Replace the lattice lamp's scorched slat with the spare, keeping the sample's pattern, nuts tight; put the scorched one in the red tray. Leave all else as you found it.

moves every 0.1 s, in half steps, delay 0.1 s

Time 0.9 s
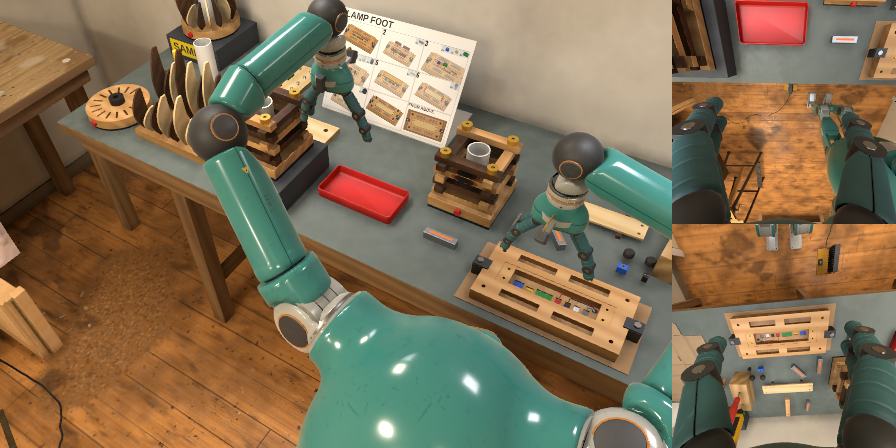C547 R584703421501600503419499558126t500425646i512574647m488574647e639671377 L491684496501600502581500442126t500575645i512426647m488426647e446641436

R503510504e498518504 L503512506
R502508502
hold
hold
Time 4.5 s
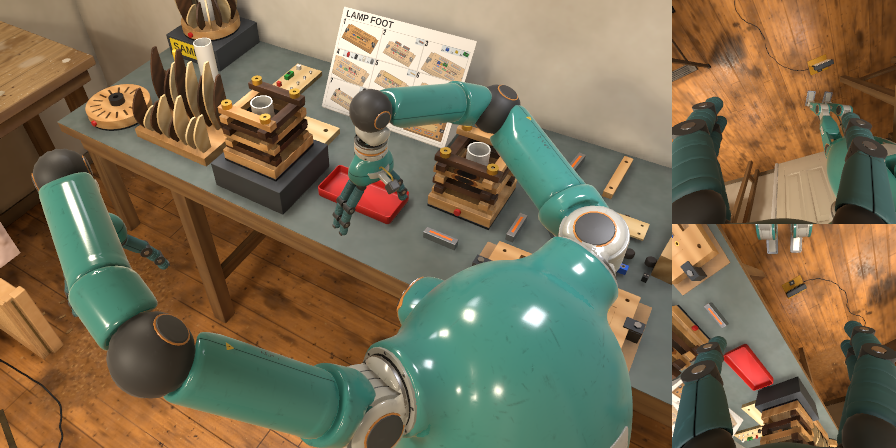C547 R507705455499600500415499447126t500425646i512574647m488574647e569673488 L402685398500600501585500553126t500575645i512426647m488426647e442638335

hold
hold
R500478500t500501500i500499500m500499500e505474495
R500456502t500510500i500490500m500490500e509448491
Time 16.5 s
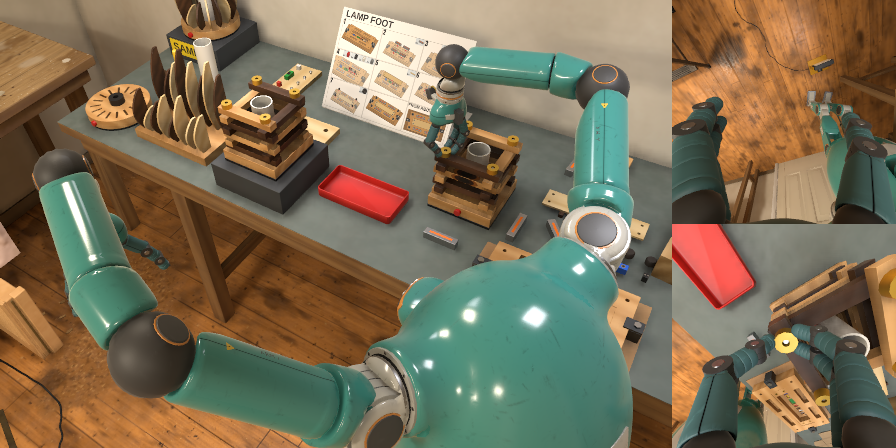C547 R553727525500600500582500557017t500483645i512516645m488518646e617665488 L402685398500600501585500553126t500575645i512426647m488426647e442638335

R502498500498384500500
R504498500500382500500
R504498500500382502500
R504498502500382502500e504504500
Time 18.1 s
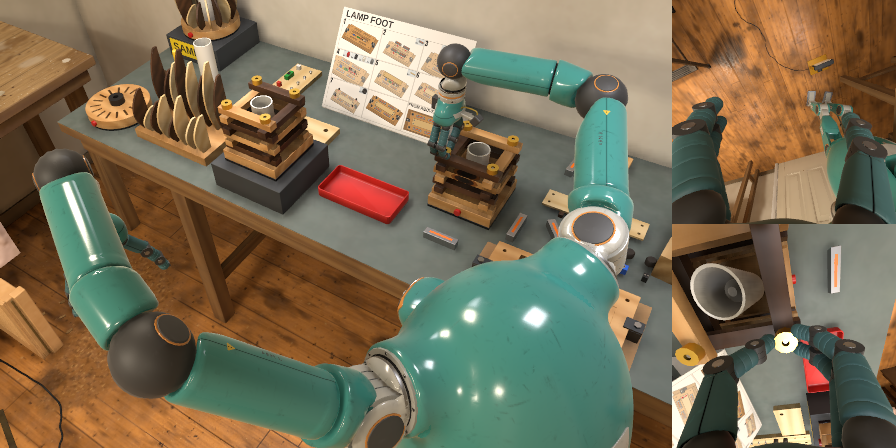C547 R554727526500600500443500418017t500483645i512516646m488517646e619671490 L402685398500600501585500553126t500575645i512426647m488426647e442638335

R496498503500382500500
R494498501500384500500
R494498501500384502500
R494498499500382502500e500502500
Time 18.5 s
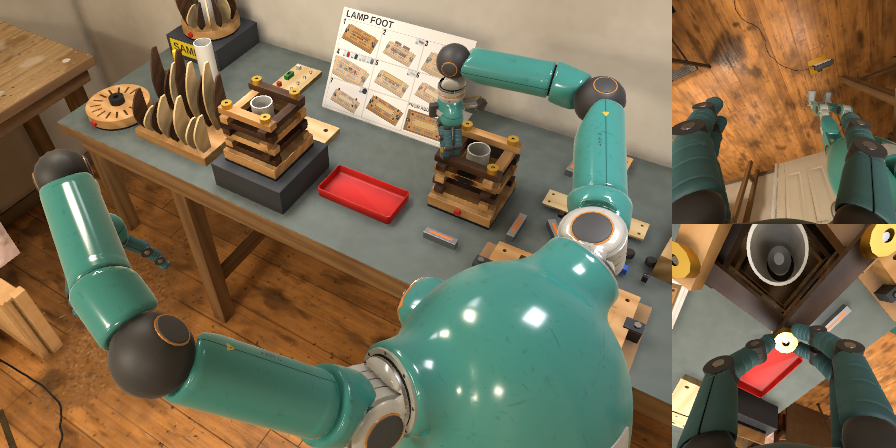C547 R554727526500600500526500403017t500483645i512516646m488518646e619673490 L402685398500600501585500553126t500575645i512426647m488426647e442638335

R496498500500388502500t500514494i500491497m500488496
R496498500500428500500t500505498i500497499m500496499
R496498500500470500500t500499500i500501500m500501500
Rt500498500i500502500m500502500
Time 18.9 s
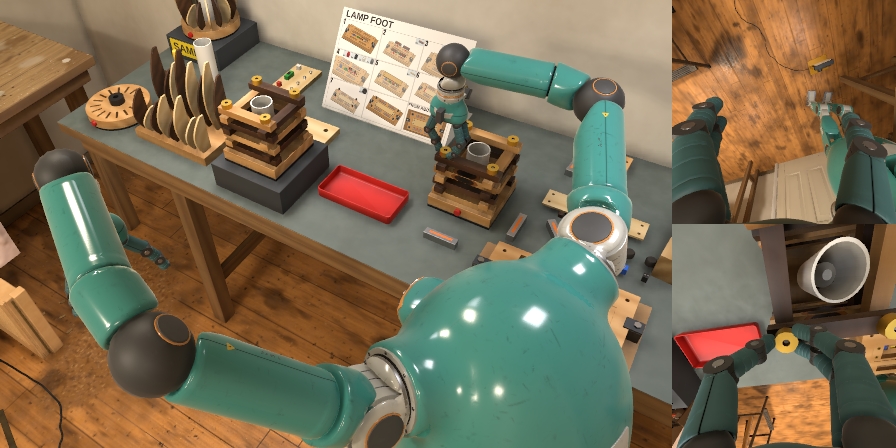C547 R553727526500600500579500439018t500483645i512517646m488519647e619674490 L402685398500600501585500553126t500575645i512426647m488426647e442638335

Rt500497500i500502500m500502500
Rt500496500i500503500m500503500
Rt500495500i500504500m500503500
Ri500504500
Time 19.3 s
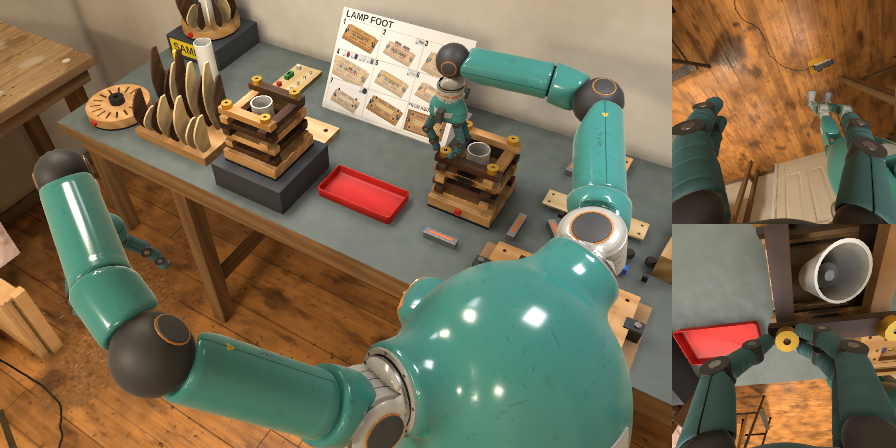C547 R553727526500600500580500440025t500479645i512520647m488522647e618674490 L402685398500600501585500553126t500575645i512426647m488426647e442638335

R502500500500506500500i500502500m500501500
R502500500500516500500
R502498500500552500500
R502498500500592500500e500490498
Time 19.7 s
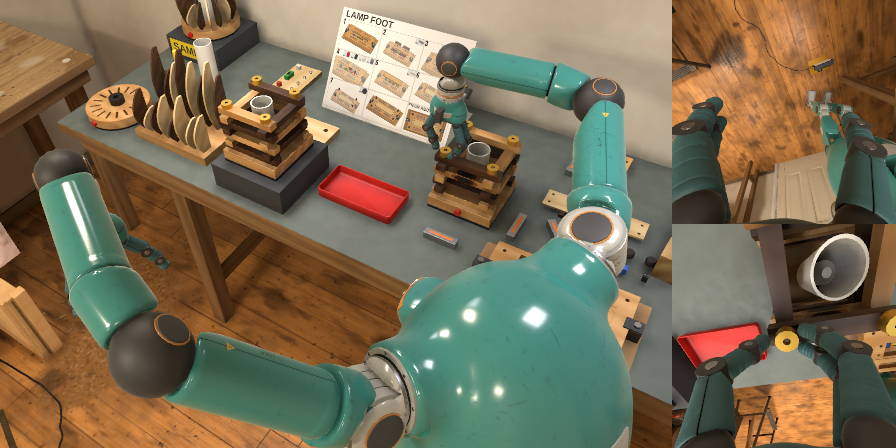C547 R553727526500600500573500432030t500476645i512523647m488523647e619674490 L402685398500600501585500553126t500575645i512426647m488426647e442638335

R502498500500610498500
R500498500500614498500
R500498500500616500500
R502500500502616500500e502490496
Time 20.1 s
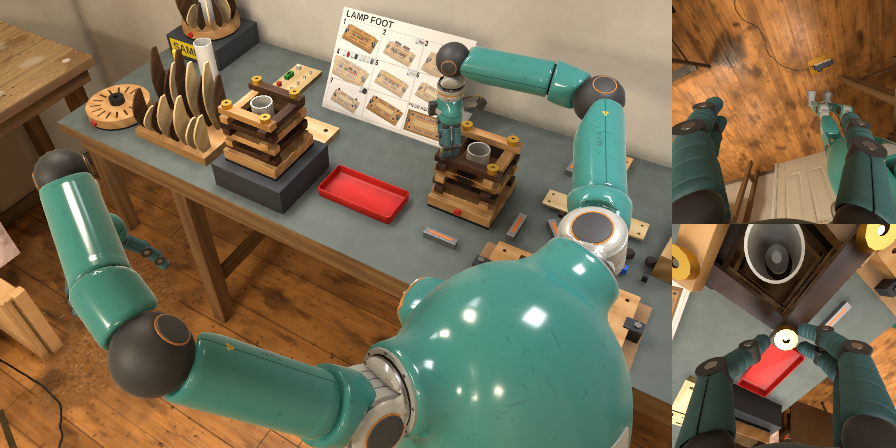C547 R553726526500600500501500400030t500476645i512523647m488523647e618672490 L402685398500600501585500553126t500575645i512426647m488426647e442638335

R502500500502616500500
R502500500500616500500
R502502498500616500500e500494500
R500500498500616498500
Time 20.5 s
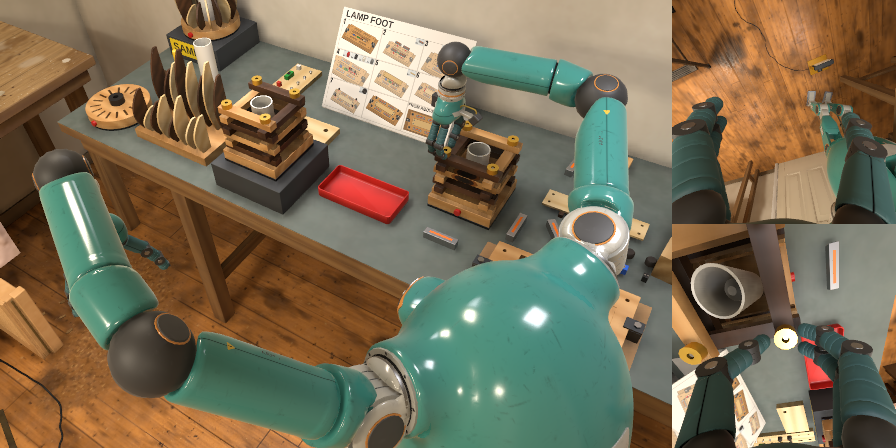C547 R554726526500600500424500435030t500476645i512523647m488523647e619671489 L402685398500600501585500553126t500575645i512426647m488426647e442638335

R500498498500616500500
R500498498500616500500e500490496
R500500498500616500500
R498500500502616500500
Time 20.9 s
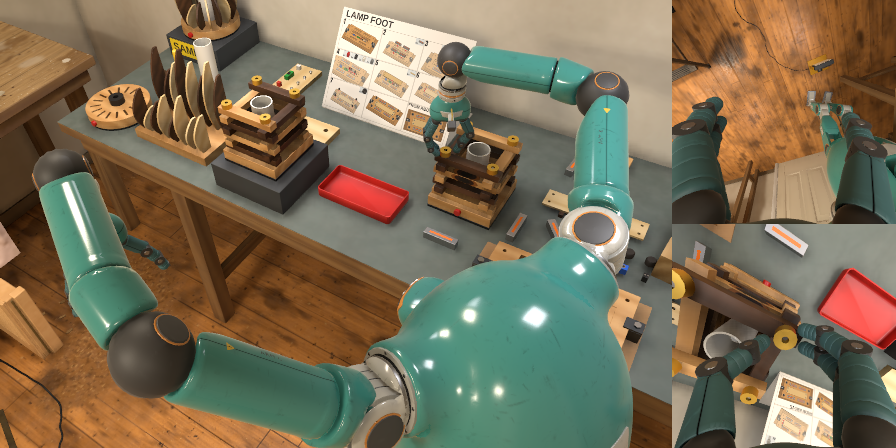C547 R554726526500600500401500515030t500476645i512523647m488523647e619669489 L402685398500600501585500553126t500575645i512426647m488426647e442638335

R500504500500616498500e496492500
R500500500500616500500
R498500500502616500500
R498500498500616500500
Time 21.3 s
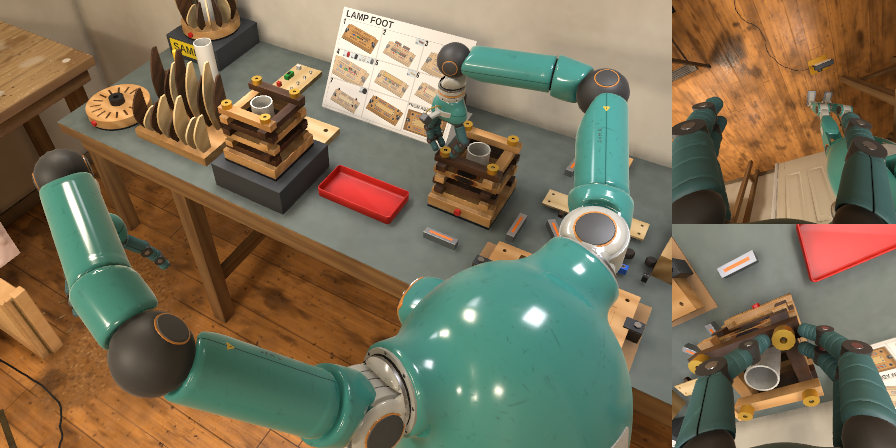C547 R554726526500600500448500585030t500476645i512523647m488523647e619668489 L402685398500600501585500553126t500575645i512426647m488426647e442638335

R498500498500616500500e496488498
R500500500500616498500
R498500502502616498500
R498504502502616500500
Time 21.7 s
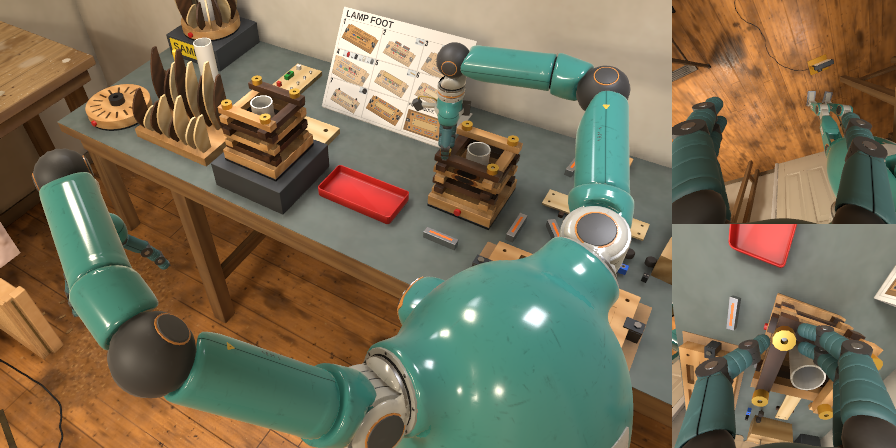C547 R553726525500600500531500595030t500476645i512523647m488523647e618666488 L402685398500600501585500553126t500575645i512426647m488426647e442638335

R500502500502616500500e498490498
R500502500500612500500t500503500i500497500m500496500
R500502500500576500500t500512500i500488500m500487500
R500502502500536500500t500512500i500488500
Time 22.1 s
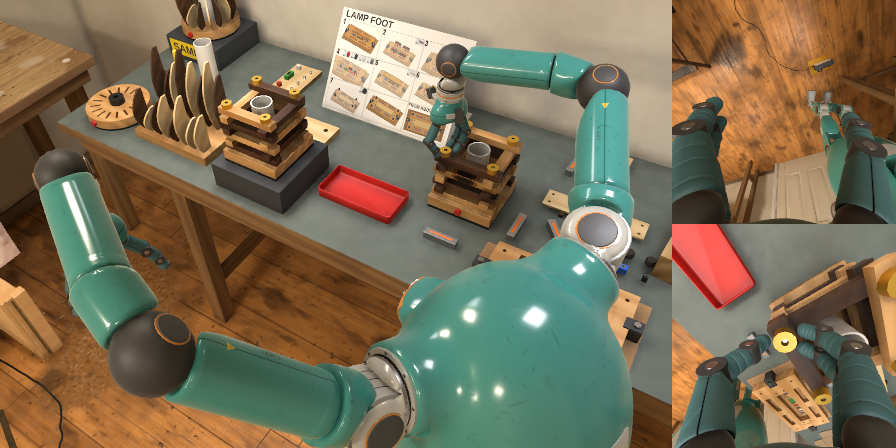C547 R553727525500600500591500542027t500478645i512521647m488521647e618665488 L402685398500600501585500553126t500575645i512426647m488426647e442638335

R500500502t500504499i500496499m500496499
R500500500500494500500t500510495i500494497m500493496
R500502500500454500500t500517491i500489494m500487493
R500500500500410500500t500518491i500488494m500486493e502502500
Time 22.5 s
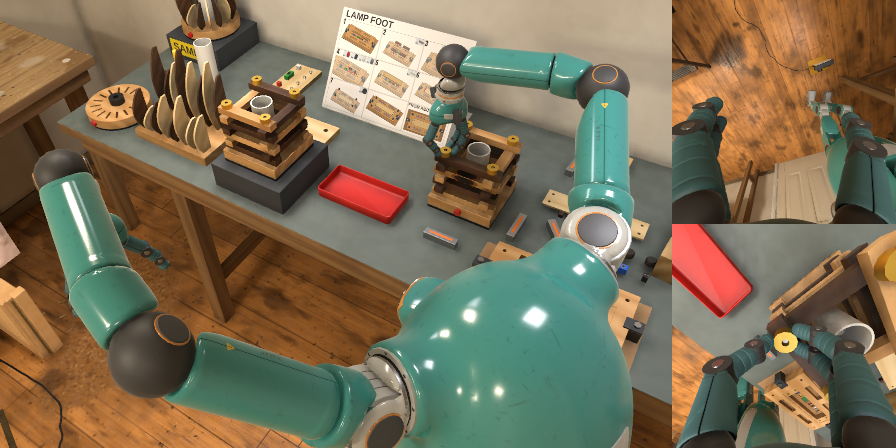C547 R553727525500600500592500540017t500482645i512516647m488517647e617665488 L402685398500600501585500553126t500575645i512426647m488426647e442638335

R502498500500388500500t500519492i500487495m500484494
R502496500500384502500
R502498500498382502500
R502498502500380500500e500502500
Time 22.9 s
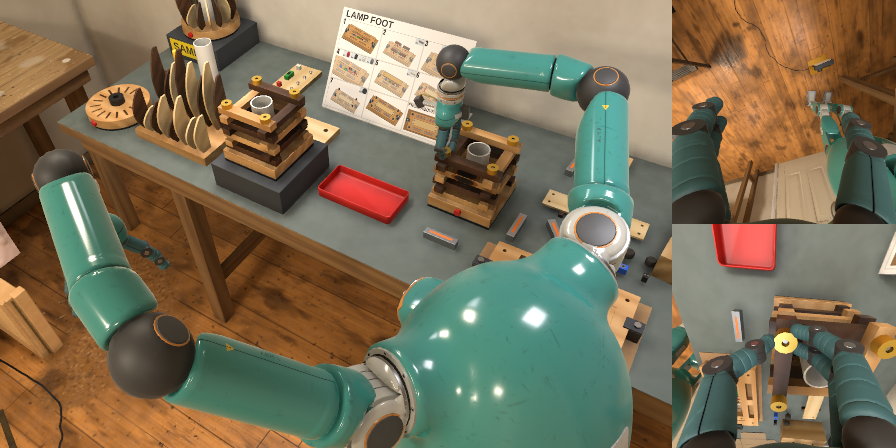C547 R553727525500600500534500594016t500483645i512515646m488516646e618666488 L402685398500600501585500553126t500575645i512426647m488426647e442638335

R502498502500380500500
R502498502500382500500
R502498502500382500500
R502498502500384500500e504504500
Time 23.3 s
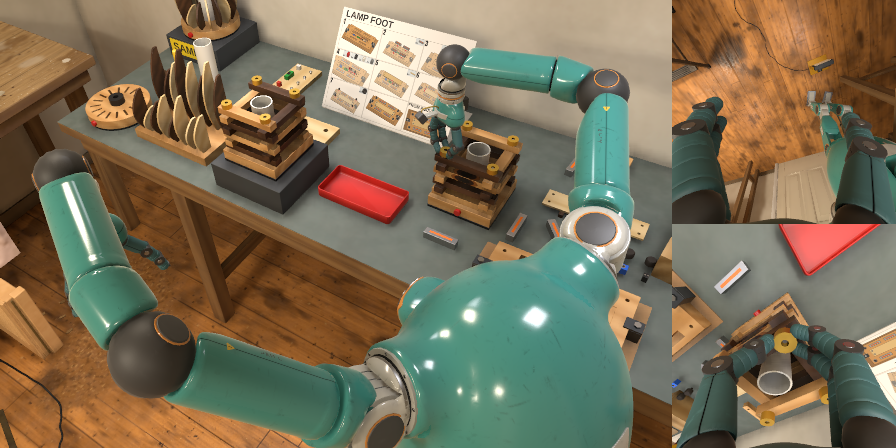C547 R554727525500600500449500586016t500482645i512515646m488515646e618668489 L402685398500600501585500553126t500575645i512426647m488426647e442638335

R502498504498382500500
R502498504498382500500
R500498504500382502500e502504500
R500498504500382502500
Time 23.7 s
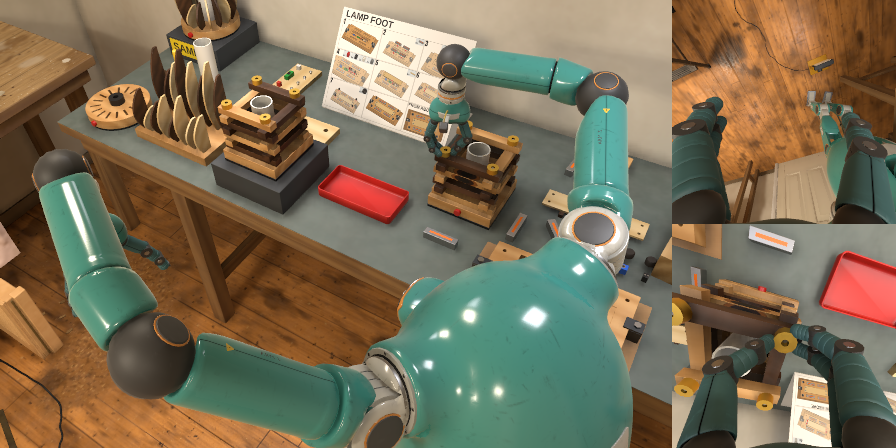C547 R554727525500600500401500516016t500482645i512515646m488515646e619670489 L402685398500600501585500553126t500575645i512426647m488426647e442638335

R500498504500382500500
R498498504500382500500
R498498504500382500500e498502502
R498498504500382502500
